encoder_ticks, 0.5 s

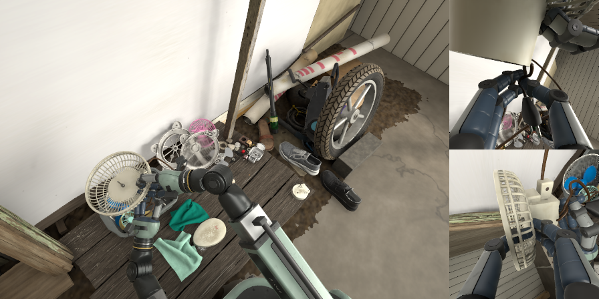R joints -1 115 42 37 -64 141, 639 -34 613, 70 54 -46, -35 -31 -89, 0, tips 0 7 138, 12 18 149, -12 20 150. L joints -9 76 57 136 -55 -18, 655 -67 516, 61 -67 43, -79 -48 37, 0, tips 0 0 142, 12 -7 147, -12 2 143. Torso joints 19. Camera 250 83 1340, 36 -43 -82, -68 -72 8
2042,3360,42,2465,1321,3649,0,0,7,138,12,18,149,-12,20,150,1944,2909,57,3600,1425,1844,0,0,0,142,12,-7,147,-12,2,143,19

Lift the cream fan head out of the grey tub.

2043,3360,41,2472,1324,3648,0,0,30,115,12,-14,134,-12,-14,134,1938,2912,61,3601,1431,1842,0,0,-26,122,12,22,129,-12,23,130,20
